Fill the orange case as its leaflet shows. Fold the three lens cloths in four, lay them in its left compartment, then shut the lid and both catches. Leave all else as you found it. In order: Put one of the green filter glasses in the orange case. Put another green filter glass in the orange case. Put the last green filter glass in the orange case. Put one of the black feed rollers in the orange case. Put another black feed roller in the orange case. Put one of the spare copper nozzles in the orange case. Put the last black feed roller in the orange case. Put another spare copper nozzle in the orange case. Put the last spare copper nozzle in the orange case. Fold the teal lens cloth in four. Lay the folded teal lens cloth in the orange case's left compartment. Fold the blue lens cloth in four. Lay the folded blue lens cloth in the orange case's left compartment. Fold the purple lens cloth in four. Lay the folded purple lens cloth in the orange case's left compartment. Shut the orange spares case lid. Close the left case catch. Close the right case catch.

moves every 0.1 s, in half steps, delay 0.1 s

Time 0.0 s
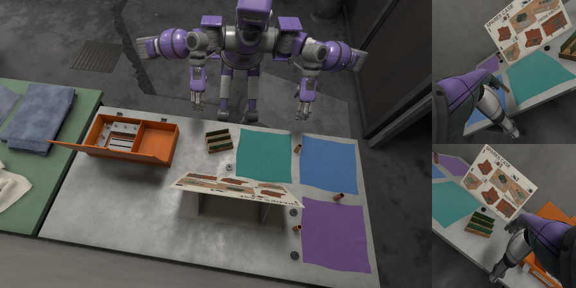C562 R488693409500600500495500400096t515488623i521606624m504606625r487607622e428676465 L591699400500600500505500600096t515512623i521394624m504394625r487393622e657681451

hold
R501502499t500506501i500494501m500494500r500494500
R503504494500498500500t500511501i500489501m500488500r500488500
R509510489500496500500t500511501i500488501m500488500r500488500
R512514483500496500500t500512500i500488500m500488500r500488500
R514518479500494500500t500512500i500489500m500488500r500488500
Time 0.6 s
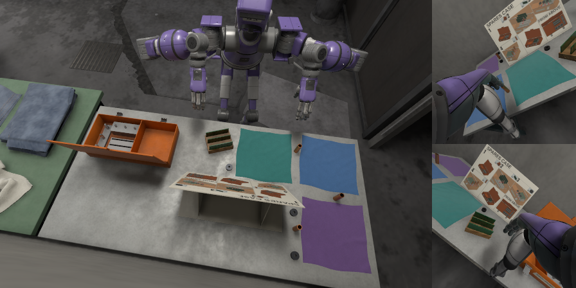C562 R488694407500600500496500400082t515498624i521595626m504596625r488596622e428676464 L591699400500600500505500600096t515512623i521394624m504394625r487393622e657681451

R517518477500492500500t500512500i500489500m500488500r500488500
R518520475500492500500t500512500i500489500m500488500r500488500
R518522475500494500500t500511500i500489500m500488500r500488500
R518522475500492500500t500510500i500488500m500488500r500488500
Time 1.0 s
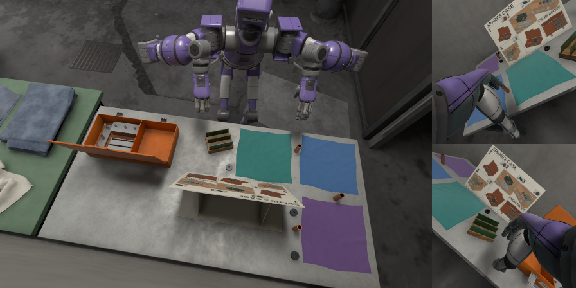C562 R492698403500600500501500400054t515512624i521581626m504581625r488581622e430678461 L591699400500600500505500600096t515512623i521394624m504394625r487393622e657681451

R517520477500492500500t500509500i500487500m500488500r500488500
R518520475499492499500t500509500i500494500m500493500r500495500
R518520475499492499500t500509500i500494500m500495500r500495500
R517522474500492500500t500502499i500496499r500496500
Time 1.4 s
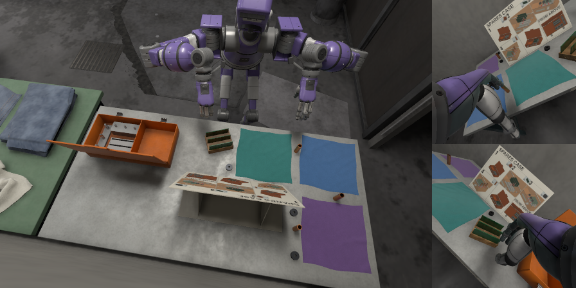C562 R496702397500600500507500400028t515524625i521567626m504567625r488567622e432680457 L591699400500600500505500600096t515512623i521394624m504394625r487393622e657681451

R518522475500494500500t501512496i500489497m500494498
R518522475500494500500t500501500i500499500m500499500
R518520475497492500500t501509498i500496499m500498499
R518520475497492500500t499495502i500504501m500501501
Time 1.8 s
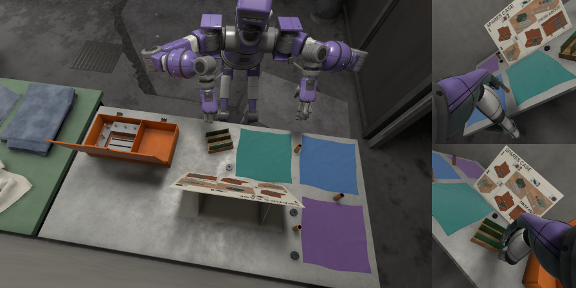C562 R499706393500600501512501401014t516532623i521559624m504563625r488564622e434682453 L591699400500600500505500600096t515512623i521394624m504394625r487393622e657681451

R518522475500492500500t500501500i500499500m500499500
R517520477500494500500t500507498i500496499m500497499
R514518479500494500500t500499501i500502501m500501500
R512514483500494500500m500501501
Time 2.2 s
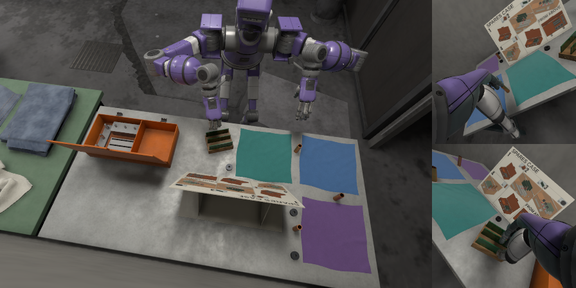C562 R503711387500600500518500402012t515534623i521560624m504562625r488563622e437684449 L591699400500600500505500600096t515512623i521394624m504394625r487393622e657681451

R509510486m500502501
R505506493
hold
R500500500t500499500
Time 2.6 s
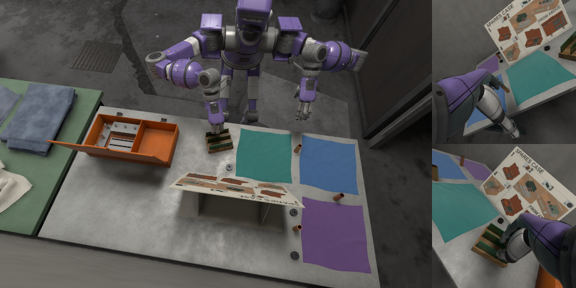C562 R505713384500600500520500402017t515531624i521563626m504563625r488563622e439685447 L591699400500600500505500600096t515512623i521394624m504394625r487393622e657681451

hold
Rt500501500i500499500m500499500r500499500
R500502500t500503499i500498499r500498500
R500506500t501508498i500495498m500498499
R500510500500498500500t500502500i500498500m500499500
R500512500t500505499i500497500m500498500
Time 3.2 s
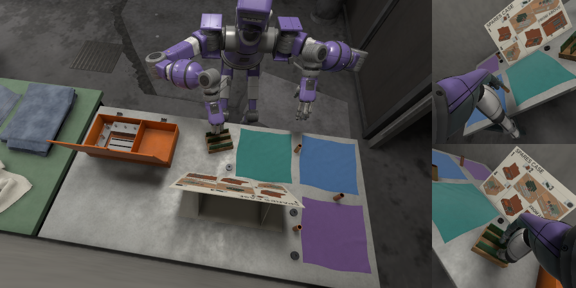C562 R505714384500600500520500402013t515534624i521561625m504562625r488562622e438685447 L591699400500600500505500600096t515512623i521394624m504394625r487393622e657681451

R499512501t500509497i500495499m500497499
R499512501t499497501i500501500m500499500
R500512500i500503501
R500512500m500501501
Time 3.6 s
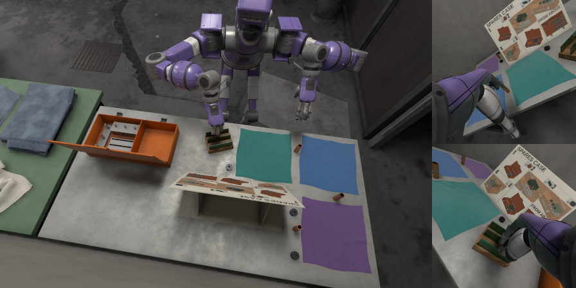C562 R505716384500600500521500402003t515540622i521557624m504560624r488562622e438686448 L591699400500600500505500600096t515512623i521394624m504394625r487393622e657681451

R500512500
R499512501e494500505
R499512501e494500505
R499510499499500499500e496504504
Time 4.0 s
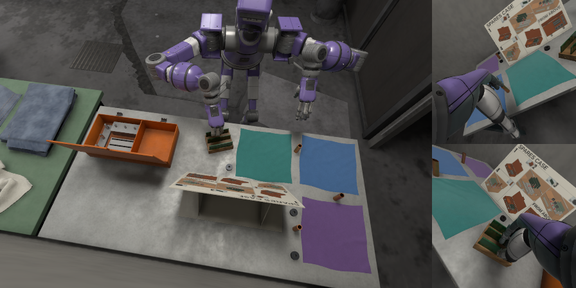C562 R505719384500600500521500402013t514533625i521561626m504561625r488562622e438687448 L591699400500600500505500600096t515512623i521394624m504394625r487393622e657681451

R499510499e496506504
R500512500e497506503
R500510500e497504503
R500510500
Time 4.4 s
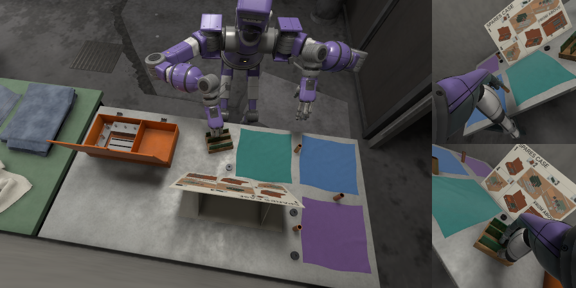C562 R505721384500600500521500402013t514533625i521561626m504561625r488562622e437688449 L591698400500600500505500600096t515512623i521394624m504394625r487393622e657681451

hold
hold
hold
Rt501505500i500496500m500496500r500496500
Rt501506500i500494500m500495500r500495500
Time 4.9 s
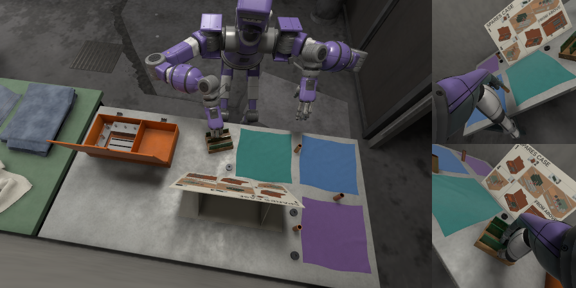C562 R505723384500600500521500402013t514533625i521561626m504561625r488562622e437688449 L591699400500600500505500600096t515512623i521394624m504394625r487393622e657681451

Rt500506500i500494500m500495500r500495500
Rt500506500i500494500m500495500r500494500
Rt500505500i500495500m500495500r500494500
Rt501508497i500495498m500498499r500493500
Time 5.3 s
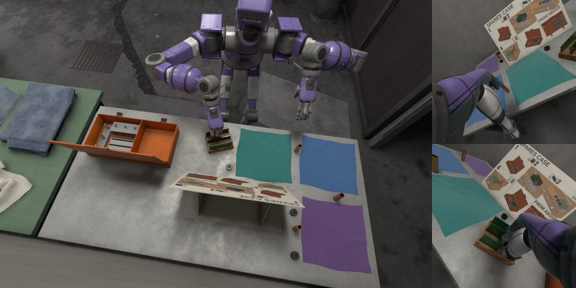C562 R505723384500600500521500402001t515539625i521555626m504555626r488556622e437688449 L591699400500600500505500600096t515512623i521394624m504394625r487393622e657681451

Rt502521490i499489494m500496496r500496498
Rt504532483i498483491m501493495r501494497
Rt504533483i498483491m501492496r501494497
Ri497482491r501495498
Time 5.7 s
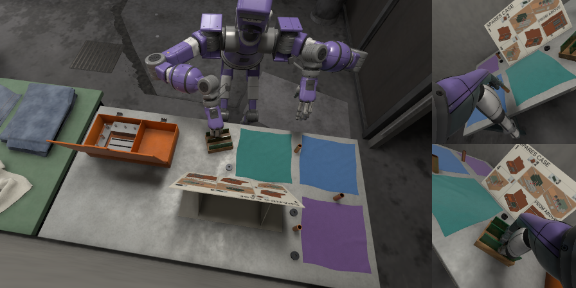C562 R505723384500600500521500402000t515541624i522553625m504553624r487552622e437688449 L591699400500600500505500600096t515512623i521394624m504394625r487393622e657681451

R500498500
R500494500i496482491r501495498
R500486500
R500476500
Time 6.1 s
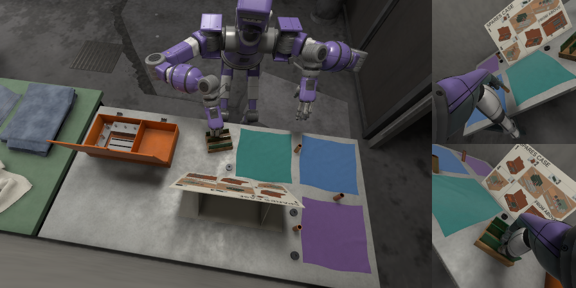C562 R505722384500600500521500402000t515541624i521553625m505553625r487552622e437688449 L591699400500600500505500600096t515512623i521394624m504394625r487393622e657681451

R500470500
R500464500
R499462501
R494462500
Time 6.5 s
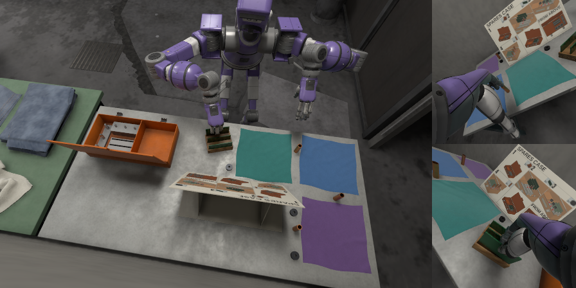C562 R505716384500600500521500402000t516541624i522553625m505553624r487551622e437686448 L591699400500600500505500600096t515512623i521394624m504394625r487393622e657681451

R490462498
R485462498
R482462498
R482464498
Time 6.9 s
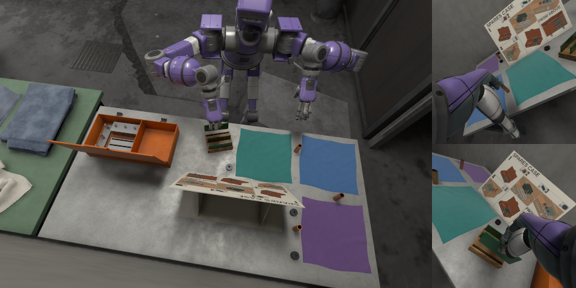C562 R503708384500600500521500402000t516541624i522553625m505552624r487551622e438683449 L591699400500600500505500600096t515512623i521394624m504394625r487393622e657681451

R482466498
R482468498
R485474498
R489482500
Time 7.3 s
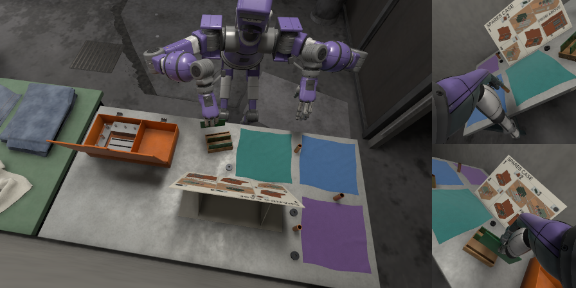C562 R499701383501600500521500402000t516541624i522553625m505552624r487551622e437680450 L591699400500600500505500600096t515512623i521394624m504394625r487393622e657681451

R493488498
R496492498i498481491m500494497r501495498
hold
hold
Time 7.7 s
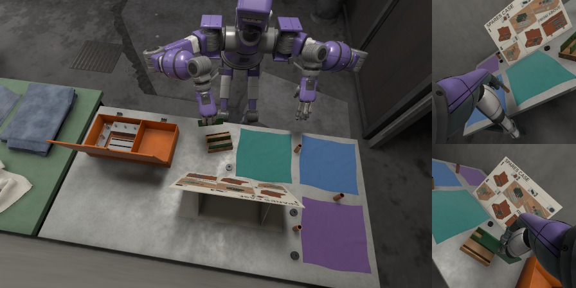C562 R497698383500600500521500402000t516541624i521553625m505552624r488551622e437679450 L591699400500600500505500600096t515512623i521394624m504394625r487393622e657681451

Rt503530484i500479490
L501500501
L504500502 B501499500
L507500502 B501497499
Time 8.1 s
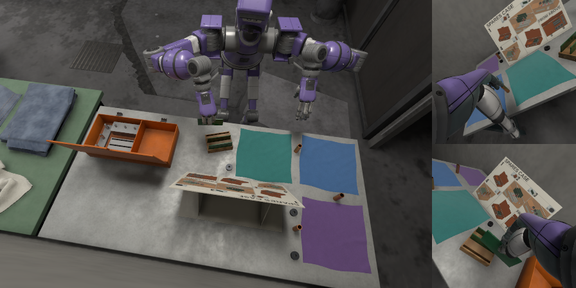C562 R497698383500600500521500402000t516542624i519554626m505552624r488549621e437679450 L591699400500600500505500600096t515512623i521394624m504394625r487393622e657681451

L508500503 B502496499
L511500506 B502495498
L517500506 B502494498
L520500506500498500500 B503493498
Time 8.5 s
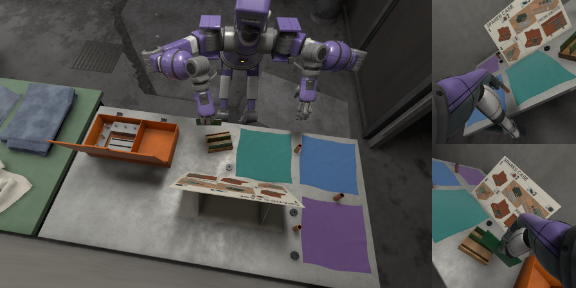C562 R495698383500600500521500402000t516542624i519554626m505552624r488549621e435679450 L591699400500600500505500600096t515512623i521394624m504394625r487393622e656681452

L519500509 B504492498
L524500508 B504492497
L525500509 B504491497
L529500511500498500500 B505489497
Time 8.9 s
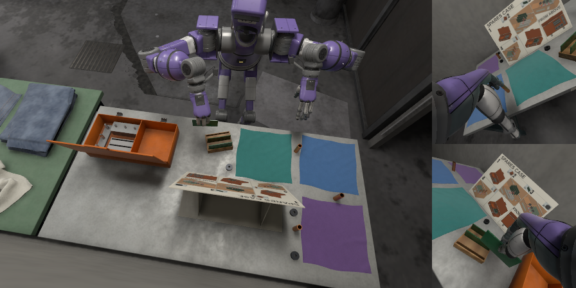C562 R491698382500600500520500402000t516542624i519554626m505552624r488549621e431679449 L592699400500600500505500600096t515512623i521394624m504394625r487393622e655682454

Rt502530484i500478489 L531500513 B506488496
L531500513 B506487496
L533500513500498500500 B506487496
L538500514 B506487496
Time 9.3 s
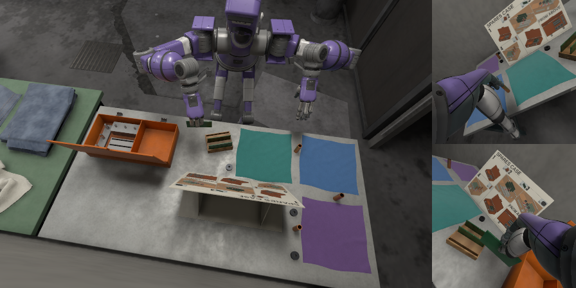C562 R484698380500600500519500402000t516542624i521554626m505552624r488549621e426679449 L592699400500600500505500600096t515512623i521394624m504394625r487393622e653684457

L538500514500498500500 B506486495
L538500514501498499500 B506485495
L539500516 B507485495
L539500516500498500500 B507485496
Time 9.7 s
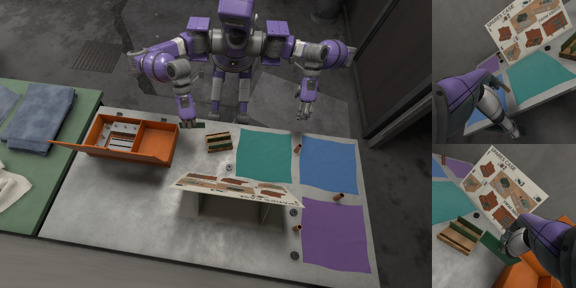C562 R476698379500600500518500402000t516542624i522554626m505552624r488550621e419679448 L592699400500600500505500600096t515512623i521394624m504394625r487393622e650685462

L542500516500498500500 B507485496
L542500516500498500500 B507484495
L540500517500498500500 B507484495
L540500517500498500500 B508484495
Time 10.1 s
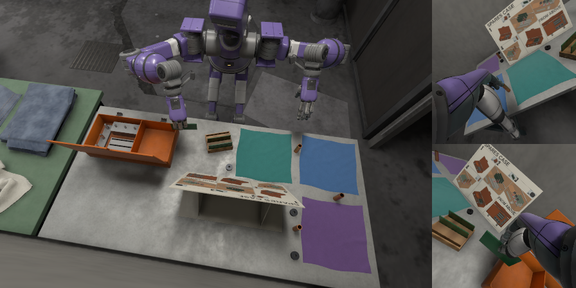C562 R468698377500600500517500401000t516542624i522554626m505552624r488550621e411679447 L593699400500600500505500600096t515512623i521394624m504394625r487393622e645686467

L542500516500498500500 B508484495
L543500514 B507484495
L539500516500498500500 B506485495
Rt501530485m500495498 L540498517500496500500 B507485495
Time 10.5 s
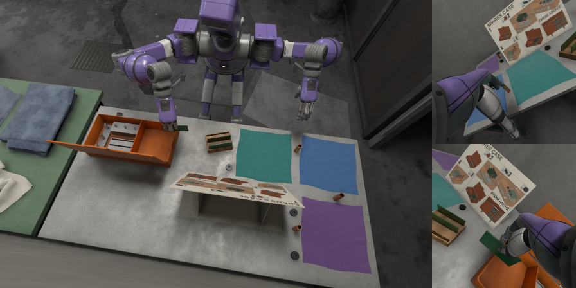C562 R459698375500600500515500401000t516542624i522554626m505552624r488550621e403679446 L593699400500600500505500600096t515512623i521394624m504394625r487393622e639687473

L538500514 B507486496
L536502513 B507486496
L535500514 B506487496
L535498514500498500500 B506487496
